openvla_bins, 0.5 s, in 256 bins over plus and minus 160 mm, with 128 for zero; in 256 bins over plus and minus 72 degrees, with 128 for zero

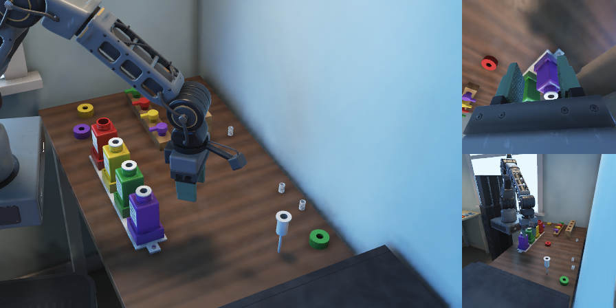R -80 62 1225, -2 79 61, -23 59 -77, 50. Base. Camera 1728, 5 -79 -62

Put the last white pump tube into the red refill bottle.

217 141 122 127 130 126 135 128 128 128
